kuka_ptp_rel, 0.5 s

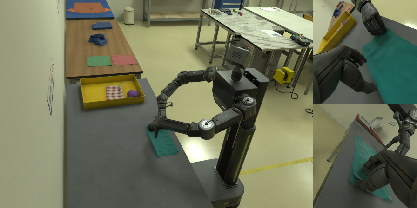R joints 42 56 -64 98 111 -40 -64, 472 -148 22, 8 30 -95, 24 92 31, 21, tips 13 22 105, 17 56 105, 3 56 105, -11 56 102, -23 58 92. L joints 75 17 -85 58 109 -60 -59, 587 1 77, 0 -1 -100, -1 100 -1, 56, tips 12 -5 104, 18 -73 105, 3 -74 105, -11 -74 102, -22 -74 92. Torso joints 714. Base. Camera 1027 1279 1236, -27 -78 -56, -96 28 6

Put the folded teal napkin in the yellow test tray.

R: PTP_REL {A1 -0.30, A2 0.81, A3 0.55, A4 0.24, A5 0.74, A6 -0.45, A7 -0.65}
R: GRIP(33.4)
R: SET_thumb({thumb_x 0.3, thumb_y -5.0, thumb_z -0.2})
R: SET_index({index_x 0.0, index_y 5.3, index_z 0.0})
R: SET_middle({middle_x 0.0, middle_y 5.0, middle_z 0.0})
R: SET_ring({ring_x 0.0, ring_y 5.1, ring_z 0.0})
R: SET_little({little_x -0.1, little_y 5.7, little_z 0.0})
L: GRIP(56.5)
